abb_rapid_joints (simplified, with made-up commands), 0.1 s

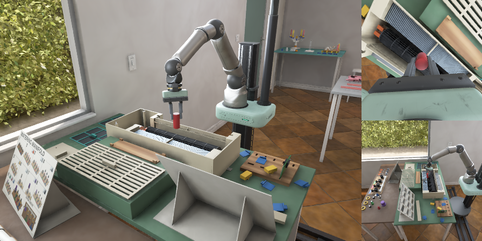R joints 12 31 8 88 5 56 -52, 625 -33 223, 12 13 -98, 70 -71 0, 30. Torso joints 498. Base. Camera 1524 642 688, -74 -54 -40, -58 82 -2
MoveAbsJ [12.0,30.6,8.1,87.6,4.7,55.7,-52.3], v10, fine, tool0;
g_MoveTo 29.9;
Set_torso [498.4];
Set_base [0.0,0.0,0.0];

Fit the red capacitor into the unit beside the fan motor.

MoveAbsJ [16.7,32.4,7.8,84.5,5.1,57.7,-57.5], v400, fine, tool0;
g_MoveTo 19.9;
Set_base [0.0,0.2,0.0];
